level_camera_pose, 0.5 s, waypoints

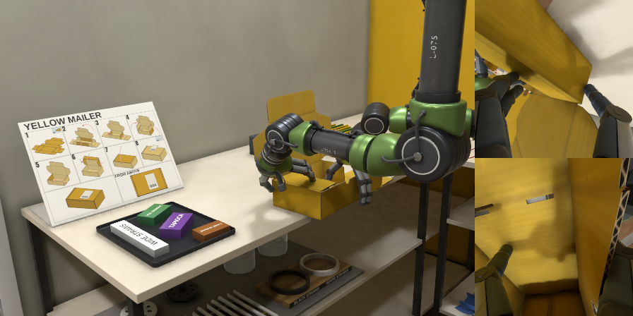R 289 492 1279, -11 99 -9, 62 0 -79, 124, tips 0 -74 143, 12 66 146, -12 68 147. L 122 428 1221, 39 67 64, -92 35 19, 99, tips 0 57 147, 12 -61 147, -12 -57 148. Base. Camera 1306, -1 28 96, 100 5 0
R572623570489599491562500421124t500500500i500500500m500500500 L531607555539567564408535519099t500500500i500500500m500500500 B500500500

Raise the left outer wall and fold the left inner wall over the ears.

R573625569492599487562495421109t500505502i500499501m500499500 L532609554538573557410542505078t500491498i500512499m500507499
